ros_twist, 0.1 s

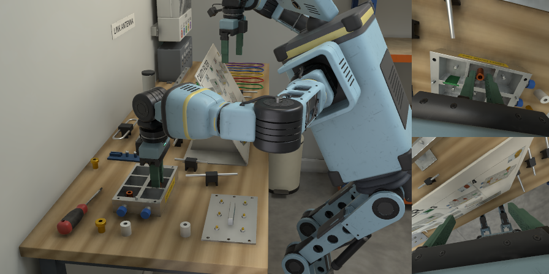R 379 52 1134, 0 0 -100, 0 -100 0, 110. L 372 556 922, 0 -1 -100, -28 96 -1, 22. Base. Camera -149 1353 1468, 40 -82 -41, -90 -43 -1

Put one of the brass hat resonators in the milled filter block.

right_twist: {linear: {x: 0.000, y: 0.000, z: 0.000}, angular: {x: 0.00, y: 0.00, z: 0.00}}
right_gripper: {position: 0.110}
left_twist: {linear: {x: 0.035, y: -0.010, z: 0.138}, angular: {x: 0.00, y: 0.02, z: -0.27}}
left_gripper: {position: 0.022}
cmd_vel: {linear: {x: 0.000, y: 0.000}, angular: {z: 0.00}}
